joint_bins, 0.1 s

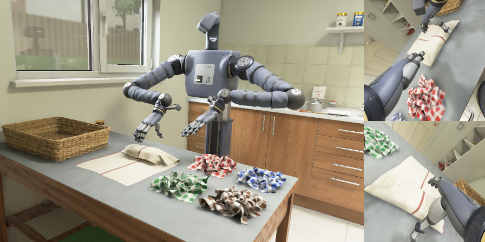R joints 57 31 -87 113 17 -83 85, 498 -59 88, 8 0 -100, 100 -1 8, 96, tips 15 -32 111, 21 124 112, 4 125 113, -12 125 110, -29 119 90. L joints 38 63 -66 138 31 -63 46, 382 158 122, 0 0 -100, -87 50 0, 30, tips 55 -104 75, 27 -143 97, 5 -154 102, -18 -145 98, -40 -122 85. Torso joints 753. Base. Camera 1492 786 463, -81 -55 -21, -56 82 4

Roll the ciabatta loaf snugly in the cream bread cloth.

128 126 126 122 126 132 128 255 128 128 128 128 128 128 128 128 128 128 128 128 128 128 128 128 128 128 128 127 128 128 78 128 128 128 128 128 128 128 128 128 128 128 128 128 128 128 129 128 128 128
